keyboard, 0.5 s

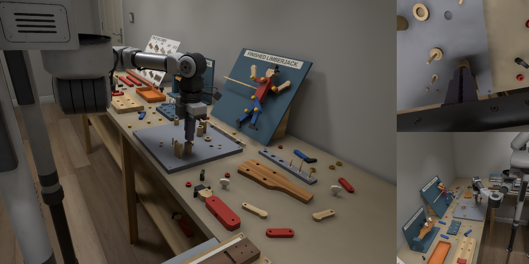R -9 363 735, 0 100 0, 54 0 -84, 3. Base. Camera 440, 2 43 90, 100 -5 0

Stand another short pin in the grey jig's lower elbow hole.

> d3 r10 z13
